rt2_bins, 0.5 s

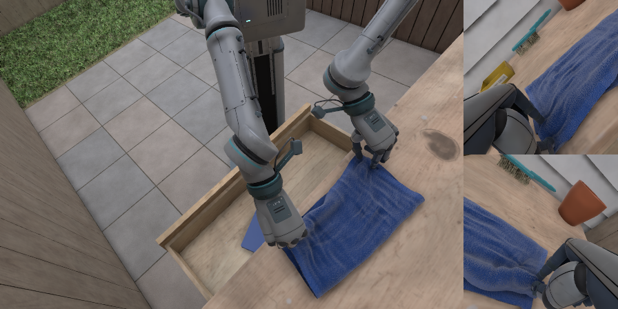R 758 -73 213, 1 -1 -100, 95 30 0, 0, tips 16 45 121, 16 61 122, 7 33 71, -8 29 64, -17 32 56. L 602 151 185, 4 3 -100, -88 -48 -5, 8, tips 15 -29 122, 15 -68 123, 6 -37 87, -9 -31 78, -18 -32 70. Camera 938 -114 799, -57 -8 -82, 12 98 -17

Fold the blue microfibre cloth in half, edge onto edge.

0 128 128 128 128 128 128 255 128 128 128 128 128 128 128 128 128 128 128 128 128 128 128 128 128 121 128 128 128 235 128 128 128 128 129 128 128 128 128 128 128 128 128 128 128
